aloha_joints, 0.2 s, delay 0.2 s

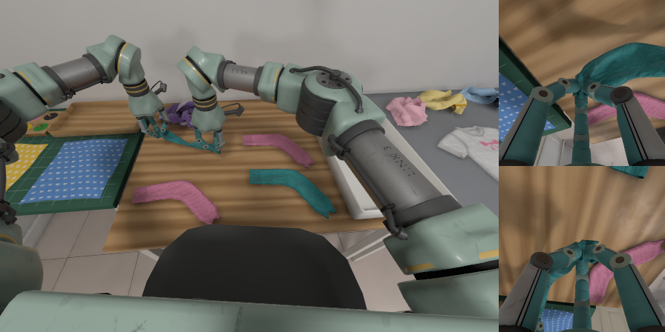R joints 93 -11 -93 59 -120 107 48, 520 139 896, 0 0 -100, -98 20 0, 3, tips 0 -8 147, 8 6 148, -9 6 147. L joints 94 46 -95 78 -121 107 -81, 575 339 895, 1 0 -100, 20 -98 0, 3, tips 0 8 147, 8 -6 147, -9 -6 147. Torso joints 299. Base. Head 3 52. Camera 102 7 1328, 62 3 -79, 5 -100 0
[1.646, 0.796, -1.667, 1.355, -2.113, 1.862, -1.410, 0.02, 0.000, 0.008, 0.147, 0.008, -0.006, 0.147, -0.009, -0.006, 0.147, 1.619, -0.196, -1.617, 1.036, -2.102, 1.867, 0.835, 0.02, 0.000, -0.008, 0.147, 0.008, 0.006, 0.148, -0.009, 0.006, 0.147, 0.299, 0.000, 0.000, 0.000, 0.049, 0.900]

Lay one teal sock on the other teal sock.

[1.657, 0.748, -1.653, 1.454, -2.117, 1.888, -1.302, 0.07, 0.000, -0.010, 0.136, -0.013, 0.007, 0.131, 0.012, 0.008, 0.131, 1.633, -0.038, -1.602, 1.284, -2.105, 1.884, 0.943, 0.07, 0.000, 0.009, 0.137, -0.014, -0.008, 0.132, 0.012, -0.007, 0.133, 0.299, 0.000, 0.000, 0.000, 0.048, 0.900]
